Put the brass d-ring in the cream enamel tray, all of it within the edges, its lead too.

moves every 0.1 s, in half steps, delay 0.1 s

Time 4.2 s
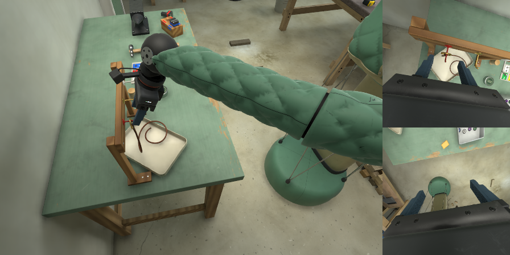C554 R541565452500600500476500597110e590530566 L457623346454588492482500598052e588562280

L479542493
L483536493
L488522496
L495510497
L502502496
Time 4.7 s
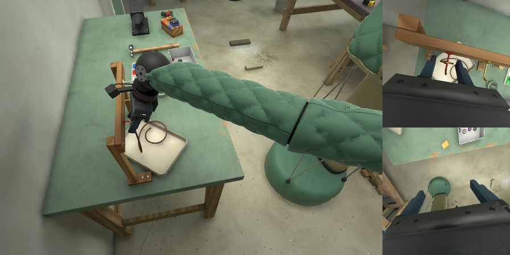C554 R541565452500600500476500597110e590530566 L452632345454588492482499598047e586567284

hold
L504498497
L503498499500500500460
L503498499500500500460
L503496499500500500460
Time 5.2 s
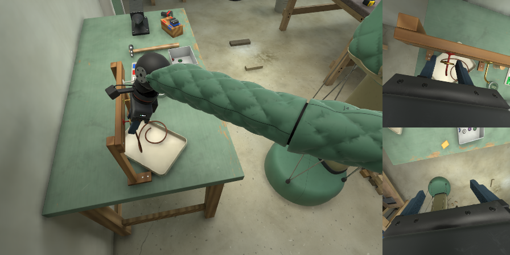C554 R541565452500600500476500597110e590530566 L452632345454588492482499598031e586567284

L503496499499500502466
hold
L504496497500500500500
hold
hold
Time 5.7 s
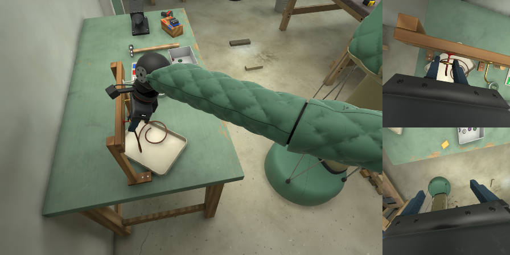C554 R541565452500600500476500597110e590530566 L452632345454588492482500598031e586567284

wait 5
L504496500
hold
L503496499
hold
hold
L504492500
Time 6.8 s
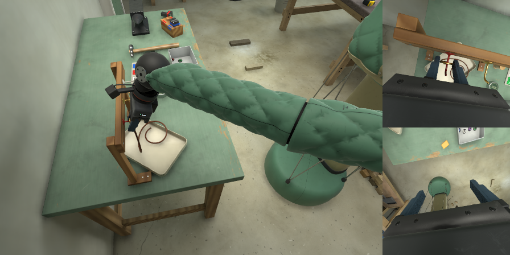C554 R541565452500600500476500597110e590530566 L452632345454588492482500598031e586567284

L509486500
L518484500
L524484501
L526482502
L525480504
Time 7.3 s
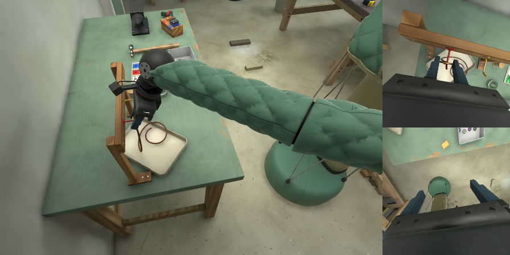C554 R541565452500600500476500597110e590530566 L456628346453588492482500598031e588565281

L529480504
L535484502
L538490504
L536494505
L522496500
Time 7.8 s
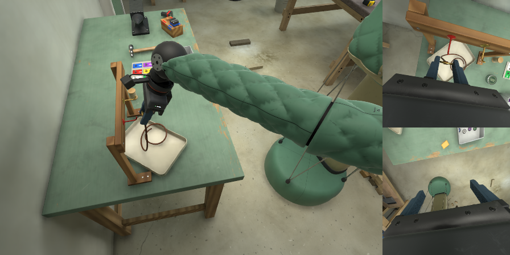C554 R541565452500600500476500597110e590530566 L464626347453588492482500598031e591563276

L509496500
hold
hold
L504498497
L510504494500502500500
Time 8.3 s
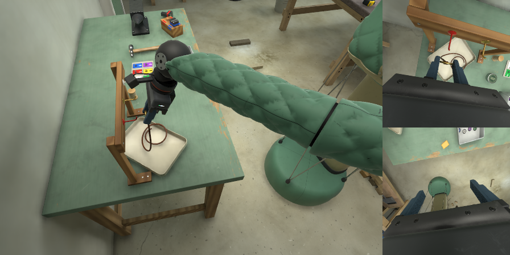C554 R540565452500600500476500597110e590530566 L465626347454588492482500598031e592563275

L518512491501504503500
L530528486500506504500
L538544479500508504500
L545560479499510506500
L550572479500512509500
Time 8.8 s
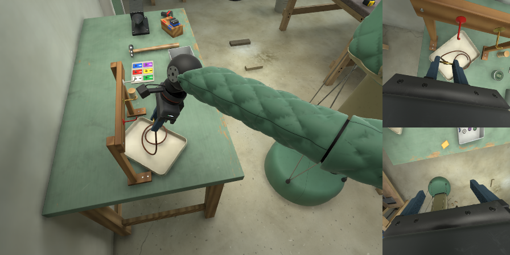C554 R541565452500600500476500597110e590530566 L473638343449586495489500599031e597568267

L546582486499514511500
L536588492499512511500
L521590502501510512500
L511592510501508512500
R503498499 L499590515500504513500
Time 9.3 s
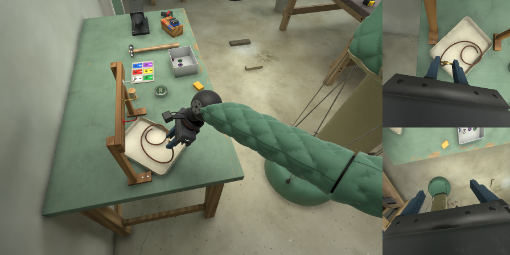C554 R541565452500600500476500597110e590530566 L479660343441581499498500600031e603581262

L491586518500500513500
L483578516499496511500
L477572513500492509500
L473560513501492507500
L472552510499492506500
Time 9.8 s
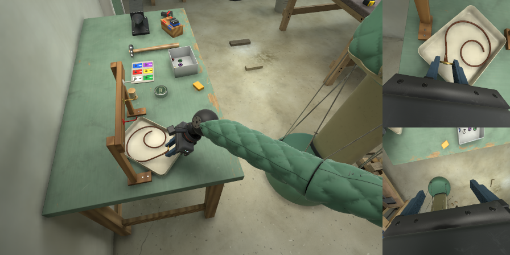C554 R541565452500600500476500597110e590530566 L473682347434575496494500600031e600596270

L474538507500494504500
R504496497 L478530504501494503500
L486516502
L493508501
L498502499
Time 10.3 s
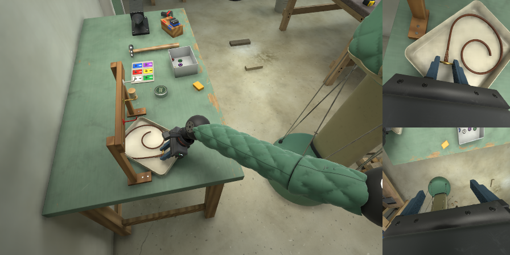C554 R541565452500600500476500597110e590530566 L468688348433574494490500600031e597602277

hold
hold
L503496499500498500500
hold
hold
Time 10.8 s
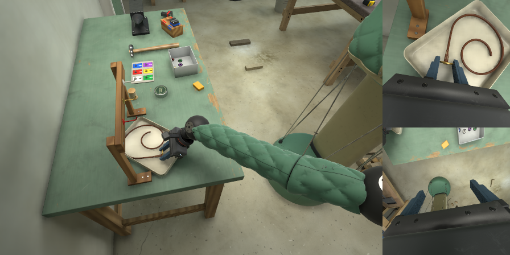C554 R541565452500600500476500597110e590530566 L468689349434574493490500599031e597602277

hold
L503500499
L503504499500500500521
hold
hold
hold
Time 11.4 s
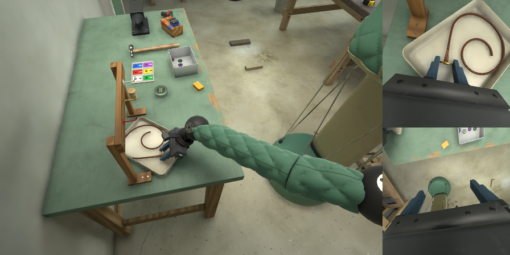C554 R541565452500600500476500597110e590530566 L468689349434574493490500599044e597602277

hold
hold
L503494499
L504486500
L507476499
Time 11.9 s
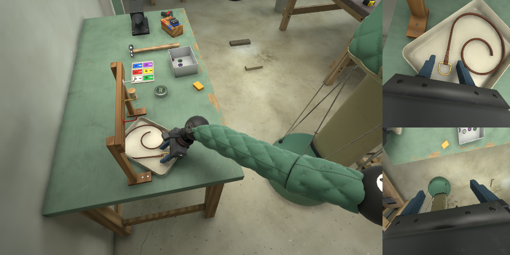C554 R541565452500600500476500597110e590530566 L468689349434575493490500599052e597602277

L512456499
L517436502499500502508
L528422503
L538416504500500500512
L540416505
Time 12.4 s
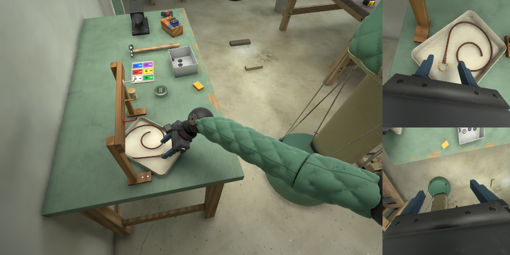C554 R541565452500600500476500597110e590530566 L474672350433574493489500599068e599593270

L540422505
L531440505
L521462502
L511482501
L504492500500500500503
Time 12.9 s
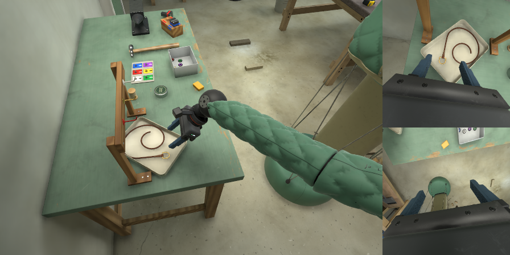C554 R541565452500600500476500597110e590530566 L480660351433574493489500599068e601587265

L503498499
hold
hold
hold
hold
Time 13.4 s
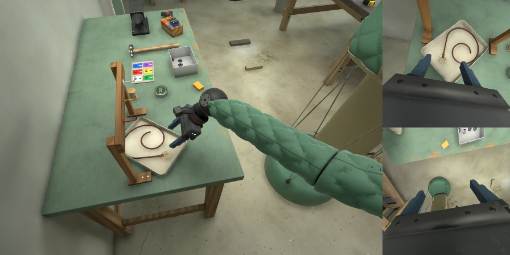C554 R541565452500600500476500597110e590530566 L480660351433574493489500599071e602587265

hold
hold
hold
hold
hold
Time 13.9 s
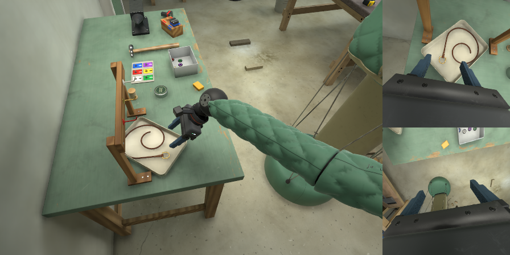C554 R541565452500600500476500597110e590530566 L480660351433574493489500599071e601587265

done
